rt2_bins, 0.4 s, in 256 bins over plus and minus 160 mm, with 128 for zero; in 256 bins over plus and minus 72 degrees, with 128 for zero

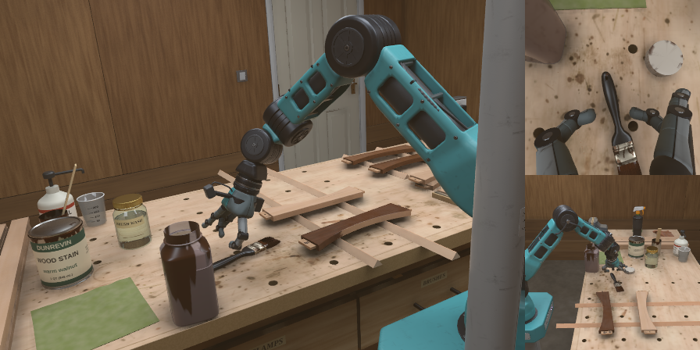R 473 314 55, 5 46 -89, 99 7 10, 39, tips 0 -28 108, 19 80 114, 0 27 109, -19 81 113. Camera -331 564 456, 88 -39 -29, -43 -90 -9

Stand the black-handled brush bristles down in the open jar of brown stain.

0 130 133 110 128 128 128 159 128 128 128 128 129 127 128 128 128 128 128 128
